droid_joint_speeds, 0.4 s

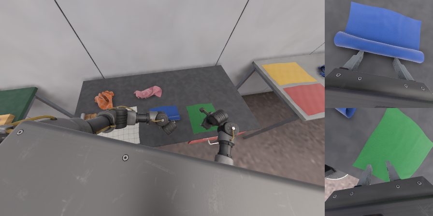R joints 6 -3 10 94 -50 -84 -26, 480 -217 873, 24 10 -97, 90 -40 18, 40. L joints 36 9 -85 80 -43 -79 144, 439 57 824, 46 18 -87, 35 -94 -1, 85. Torso joints 944. Base. Head 12 60. Camera 116 14 1623, 49 10 -87, 21 -98 0

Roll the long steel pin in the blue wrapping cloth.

[0.00, 0.00, 0.00, 0.00, 0.00, 0.00, 0.00, 0.63, 0.22, -0.11, -0.69, -0.01, 0.39, -0.31, 0.26, 0.22, 0.000, 0.000, 0.000, 0.000, 0.00, 0.00]
